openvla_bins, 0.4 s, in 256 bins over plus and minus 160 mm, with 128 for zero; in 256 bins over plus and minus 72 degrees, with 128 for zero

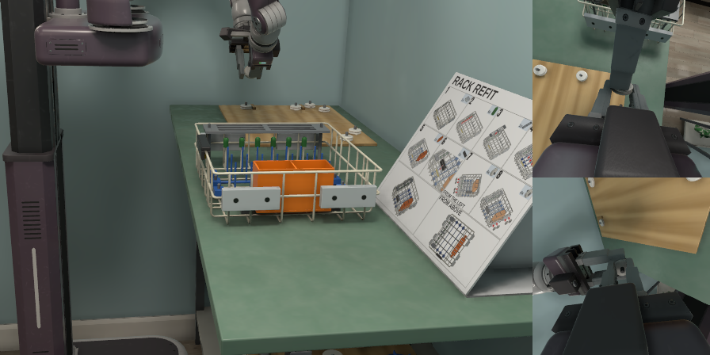R -30 -280 1715, -16 36 92, 9 93 -35, 20. L -41 -272 1740, 9 93 -36, -98 2 -19, 34. Base. Camera 459, 4 -95 -31

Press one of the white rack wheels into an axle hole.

129 125 118 128 128 128 53 129 128 128 128 128 128 0 128 128 128
